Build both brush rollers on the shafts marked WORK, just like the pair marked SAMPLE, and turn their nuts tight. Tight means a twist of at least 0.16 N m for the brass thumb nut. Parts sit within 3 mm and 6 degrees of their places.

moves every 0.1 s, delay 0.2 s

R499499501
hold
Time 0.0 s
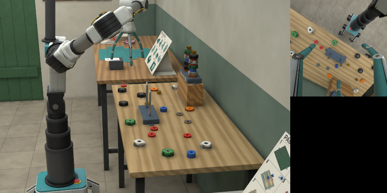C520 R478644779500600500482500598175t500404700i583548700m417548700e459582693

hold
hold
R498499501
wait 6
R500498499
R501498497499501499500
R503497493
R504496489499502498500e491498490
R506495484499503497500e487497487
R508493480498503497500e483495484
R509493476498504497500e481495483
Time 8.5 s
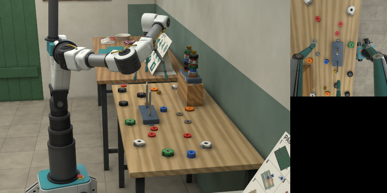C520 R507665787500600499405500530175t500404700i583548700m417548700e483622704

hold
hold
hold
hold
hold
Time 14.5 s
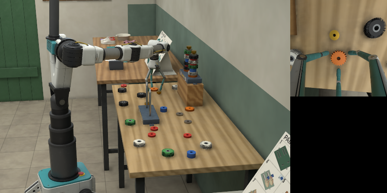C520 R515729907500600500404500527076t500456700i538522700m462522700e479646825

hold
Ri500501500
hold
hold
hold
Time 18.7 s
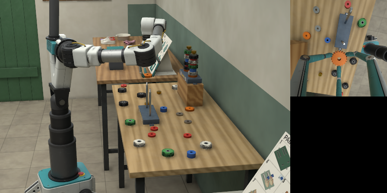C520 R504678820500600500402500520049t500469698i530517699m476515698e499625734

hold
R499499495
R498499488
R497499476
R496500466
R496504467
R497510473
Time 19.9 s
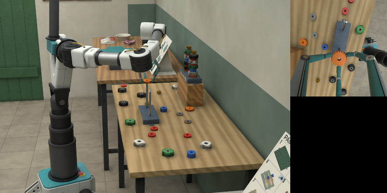C520 R503684807500600500402500520049t500469698i529517699m475514698e494629721

R499543500
R499552501
R499557501
R499555501
R499550500
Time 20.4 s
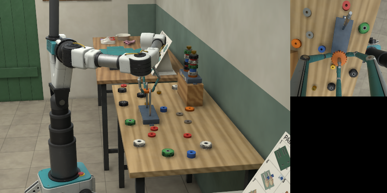C520 R503701807500600500402500521049t500469698i529517699m475515698e493635720

R499541500
R498533500t501517497m517491496
R498523501
R498515501
hold
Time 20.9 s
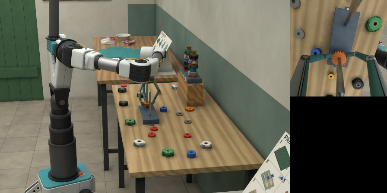C520 R503718807500600500402500520049t500469699i529517699m475515699e493642719

R499503501
hold
hold
Rt501517495
hold
Rt501513497i481487494m512493497
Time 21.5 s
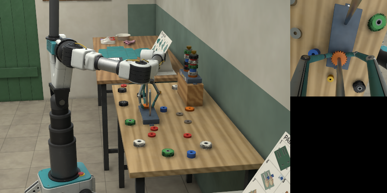C520 R503720807500600500402500520049t500469699i529517699m475515699e493643719

R499498500t500504500i494495499m504498499
R499497500t500499500i501500500m499500500
Rt500499500i501500500
R499496501t500498500i501501500m499501500
R498491501t500498500i501501500m498501500
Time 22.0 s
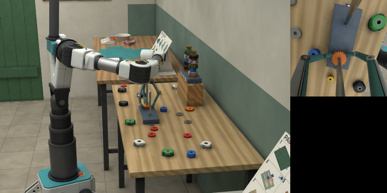C520 R503720807500600500402500520053t500467699i531518699m474516699e493643719

R498482501t500494500i504502500m494504500
R498466501t500489500i509505500m488506500e500485498
R499451500t500487500i512506500m486507500
R499437500i507504500
R498430500
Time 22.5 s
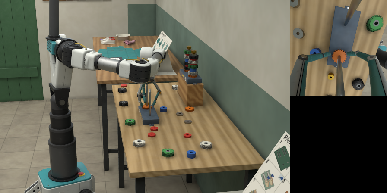C520 R503714807500600500402500520072t500457699i538522699m465521699e493639719

R498430501500499500500t500499501m498501501
R497436502499498500500t500499501
R492452506499495500500
R484471512499493500500
R474494521500489500500e507495517
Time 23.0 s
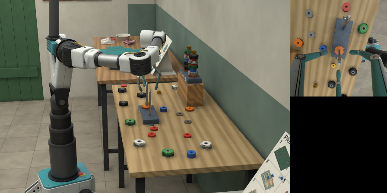C520 R503688807501600500402501519086t500451700i543525699m457525700e494630721

R464512529500484500500
R456527535500480500500
R452536539500478500500
R451542540500477501500
R451545539500476501500
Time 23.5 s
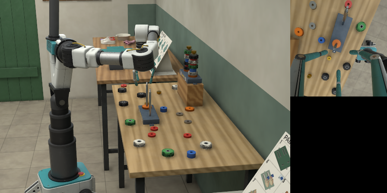C520 R492689817501600500400501501086t500450700i543525699m457525700e498631732

R452547538500476501500
R454548536500478500500
R461545531501483500500
R468541525501489500500
R478532517e500516519
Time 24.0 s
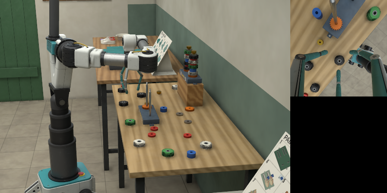C520 R474707831500600499405500470086t500450700i543525699m457525700e502640751

R486523510
R493513505
hold
hold
hold
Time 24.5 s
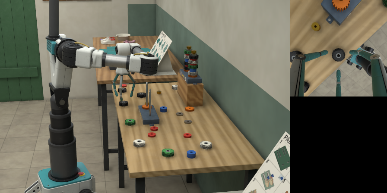C520 R467718837500600500407500463086t500450700i543525699m457525700e502645756

hold
R499504500t500503500i498498501m502499500
R500511500t500505500i496497501m504498500
R501518500t500505500i496497500m504498500
R501522500t500505500i495498500m504498500
R501519500t500504500i496498500m505498500
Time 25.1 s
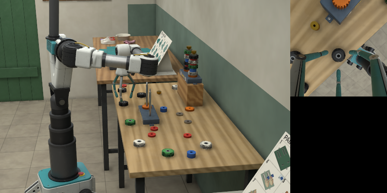C520 R467721837500600500407500463079t500454700i540523700m459523700e502646756

R500515500t500503499i496498499m504498499
Rt500510498i489493498m512493498
Rt500501500i499500500m501499500
Ri503502501
Rt500495501
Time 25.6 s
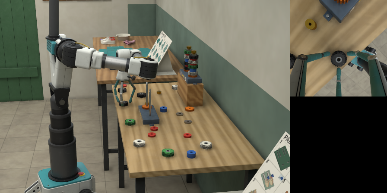C520 R468727837500600500407500463057t500464699i530517699m470518699e502649755

hold
hold
R498500500t500503500i497498500m502498500
Rt500509500i493495500m504497500
Rt500505500i496497500m504498500
Rt500505500i495497500m505498500
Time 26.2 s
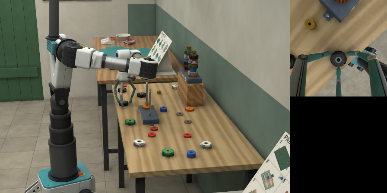C520 R468727837500600500407500464064t500462700i533519700m467519700e502649755

Rt500504500i496498500m505498500
R499498501t500501500i499500500m501500500
R499493501t500507498i490495497m510494497
R500485500t500515496i481489494m519489494
R503470497t500520495i474485492m526485492
R509457492500502500500t500519495
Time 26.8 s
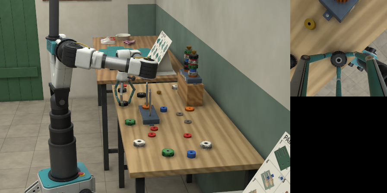C520 R468726837500600500407500463052t500468699i528516699m471517699e502649755

R516446486500505500500
R522440480500509500500
R527437475500513500500
R530437472499515500500e495467461
R532438471499516500500
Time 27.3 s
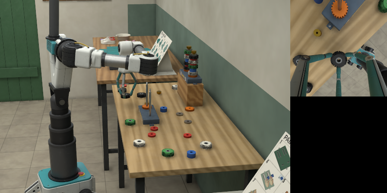C520 R473709832500600501405500469051t500469699i527516699m471517699e502639747

R533439470499516500500
R535442469499516500500
R536446468500515500500
R535456469500514500500
R533466470500512500500
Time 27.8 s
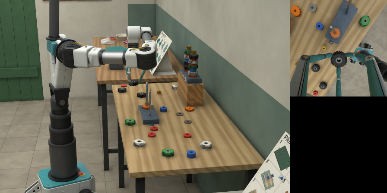C520 R486686820500600500401500490051t500469699i527516699m471517699e499628733

R531479473499509499500
R528489475499507499500
R523498480
R516503485
R509504491
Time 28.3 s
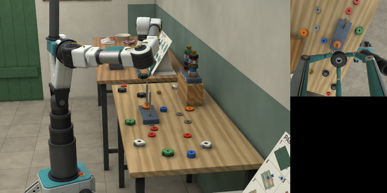C520 R499675809500600500400500504051t500469699i527516699m471517699e495626723

hold
hold
Ri476484492m526487493
hold
hold
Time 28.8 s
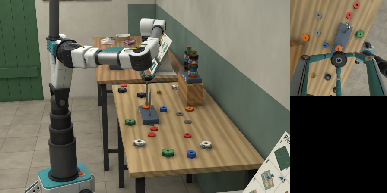C520 R503677806500600500400500505051t500469699i527516699m471517699e494627721

R499504501
R499509501
R499516501
R498519501
R498522501i474486492m524486493e497506493
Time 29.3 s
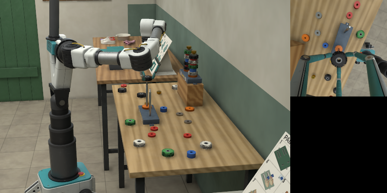C520 R503678806500600500400500505051t500469699i528516699m472517699e494628721

R498525501e497508493
R499533500
R499542501
R499551500
R498555501
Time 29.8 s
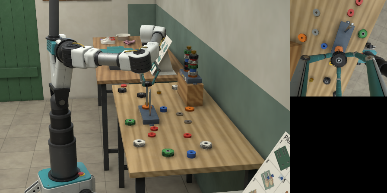C520 R503689806500600500400500505051t500469699i527516699m472517699e493631719

R498552501
R498547500
R499539500
R499531500
R499522501
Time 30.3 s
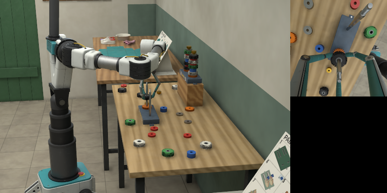C520 R503709806500600500400500505051t500470699i527516699m472517699e493640718

R499514501
R498507501
Rt500517496i475485492m526486492
hold
hold
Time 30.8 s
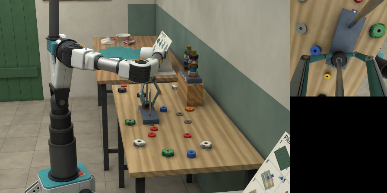C520 R503717806500600500400500505051t500470699i527516699m472517699e492642718

R499498500t500513497i481489495m519489495
Rt500504499i493496499m507496499
R499497500t500499500i501500500m499500500
R499496500t500499500i501501500m499501500
R499491501t500499500i501501500m499501500
R498483501t500498500i501501500m499501500e500491499
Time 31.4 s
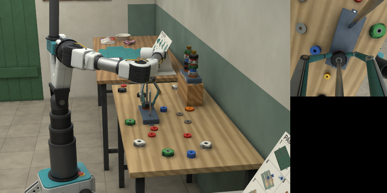C520 R503717806500600500400500505055t500467699i529517700m470518700e492642718

R498468501t500494500i505503500m495502500
R498453501t500493501i505503500
R499438500i504502500
R499431500
R500430500
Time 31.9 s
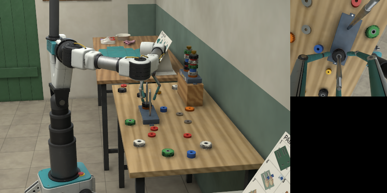C520 R503704806501600500400501505067t500460700i534520700m465520699e493637718

R501436499
R509450495
R518465490e497487496
R530485483e494494489
R538500477e492500485
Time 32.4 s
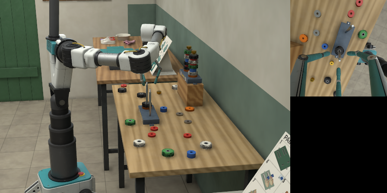C520 R506682805500600500400500505068t500460700i535520700m465520699e493629719

R543512468e488507477
R544518459e485509473
R542522450e481510468
R539524444e479510467
R536525441e477511466
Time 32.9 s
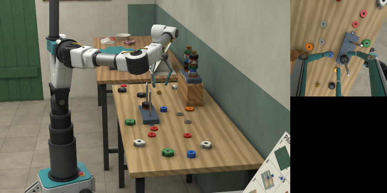C520 R522685792500600500400500505068t500460700i535520700m465520699e489630712

R533526438e475509466
R531526437
R529526436
R528525436
R528525435
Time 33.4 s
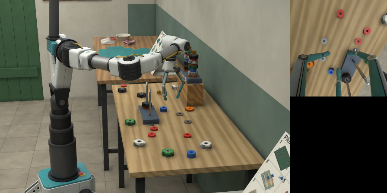C520 R537697766500600500400500505068t500460700i535520700m465520699e480633699

R528525435
R528526435
R527527437
R526528440
R522528448
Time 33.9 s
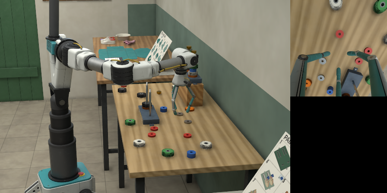C520 R547706743500600500400500505068t500460700i535520700m465520699e473636692

R518527458
R511523471
R506517484
R502510493
hold
